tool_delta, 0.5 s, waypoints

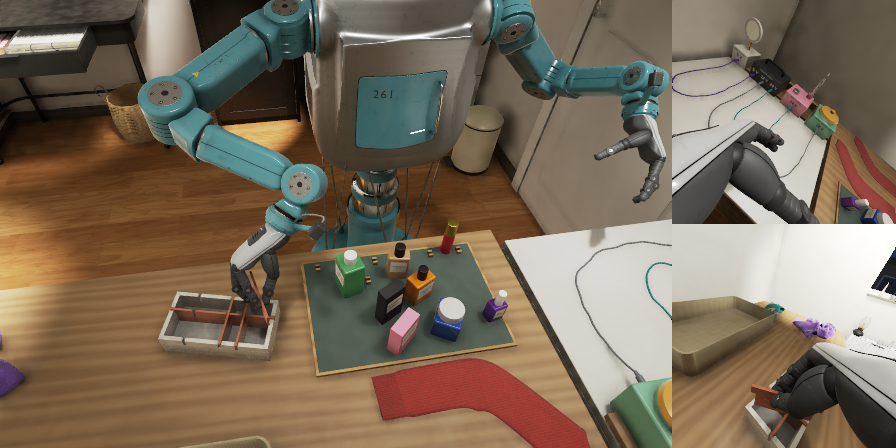R -131 665 430, 9 91 -41, -97 -1 -23, 0, tips 15 40 124, 21 51 126, 5 55 125. L 586 595 683, -73 41 -55, -69 -44 58, 96, tips 15 12 123, 21 -106 124, 4 -106 125. Base. Camera 802, 0 74 68, 100 0 0

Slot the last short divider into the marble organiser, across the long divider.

R450640513475499552500t506531484i497477488m500491495 L500500500 B500500500
